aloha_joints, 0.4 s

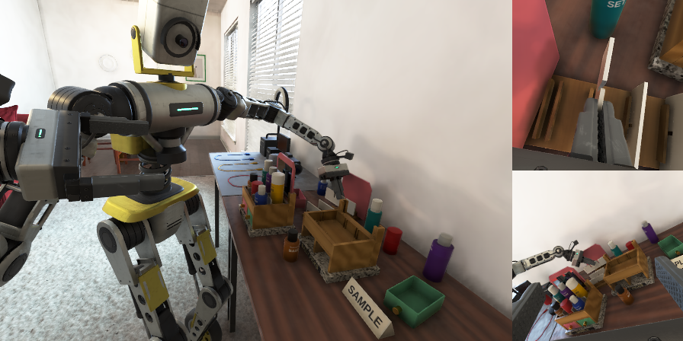R joints -4 36 51 129 -57 86 -10, 308 -278 379, 47 88 -10, 79 -47 -39, 110. L joints 43 81 -64 91 -74 40 -41, 465 422 90, 47 -33 -82, -58 -81 0, 3. Torso joints 431. Base. Camera 599 -487 473, -46 83 -33, 86 50 5
[0.745, 1.419, -1.113, 1.583, -1.286, 0.695, -0.710, 0.03, -0.078, 0.621, 0.889, 2.253, -1.003, 1.505, -0.176, 1.00, 0.431, 0.000, 0.000, 0.000]

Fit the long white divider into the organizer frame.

[0.881, 1.449, -1.020, 1.759, -1.415, 0.890, -0.464, 0.00, -0.077, 0.621, 0.889, 2.252, -1.003, 1.505, -0.177, 1.00, 0.431, 0.000, 0.000, 0.000]
